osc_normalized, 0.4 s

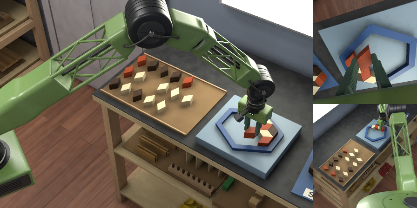R 946 -295 98, 0 0 -100, -42 91 0, 31. Base. Camera 121 -1264 1485, 30 64 -70, 89 -46 -4

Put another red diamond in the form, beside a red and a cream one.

[-0.001, -0.002, -0.150, 0.014, -0.013, 0.012, 0.59, 0.000, 0.000, 0.000]
